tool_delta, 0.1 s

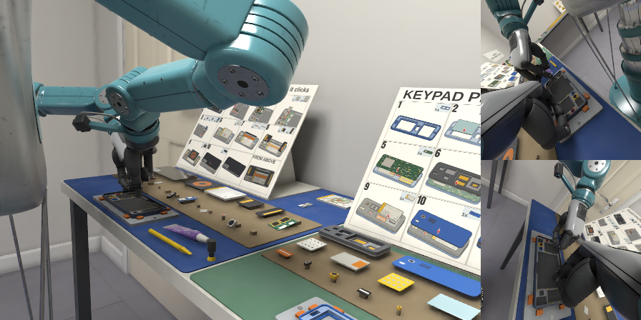R -190 211 726, 0 100 0, -6 0 100, 0, tips 21 44 80, 18 47 124, 6 44 74. L -244 239 829, 2 100 -1, -63 2 77, 0, tips 17 -37 106, 19 -54 108, 7 -44 69. Base. Camera 252, 1 19 98, 100 -4 0

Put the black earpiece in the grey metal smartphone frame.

R500500500t501501501i499501501m500500500 L501499504500500499500t500497498i500502499m500500500 B500500500
